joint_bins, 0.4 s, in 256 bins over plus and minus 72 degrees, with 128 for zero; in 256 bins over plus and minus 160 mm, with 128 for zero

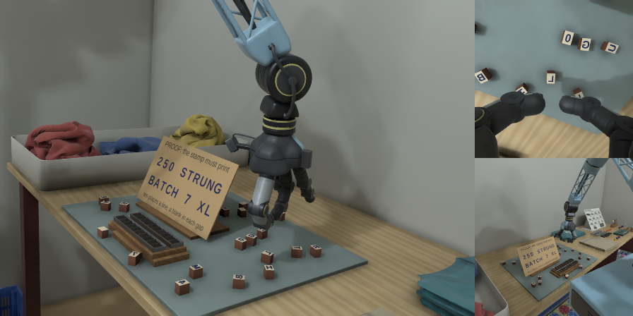R joints 28 44 16 101 -8 35 -49, 731 -131 97, 6 6 -100, 77 63 9, 16, tips 0 -23 158, 30 124 158, 0 17 160, -30 124 158. Torso joints 515. Base. Camera 288 -922 443, 40 88 -25, 92 -39 8

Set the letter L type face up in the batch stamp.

127 133 127 128 127 123 130 25 128 130 128 128 127 129 128 128 128 128 127 129 128 128 128 128
